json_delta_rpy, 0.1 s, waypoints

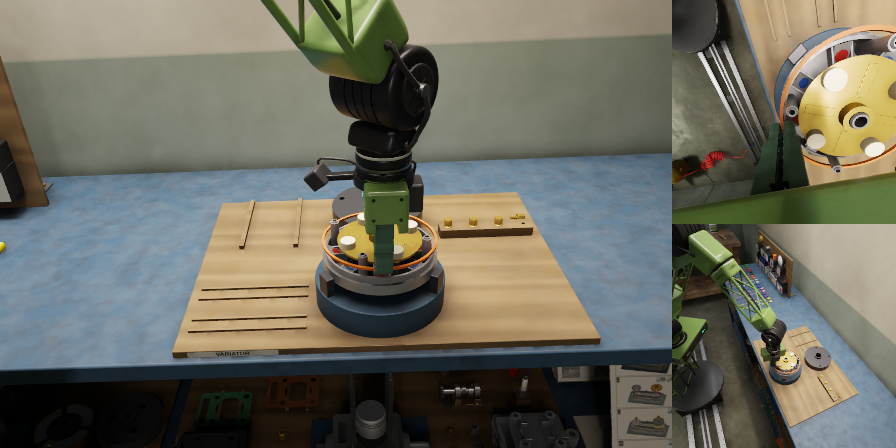R 745 -156 106, -3 -2 -100, 84 54 -4, 3. Base. Camera 218 -441 538, 71 48 -51, 54 -84 -4

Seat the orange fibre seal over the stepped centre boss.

{"arm": {"position": {"x": 0.2, "y": -0.1, "z": -10.4}, "rotation": {"roll": -0.2, "pitch": 0.0, "yaw": 0.0}, "grip": 0.00}, "base": {"forward": 0.0, "left": 0.1, "turn_left": 0.0}}
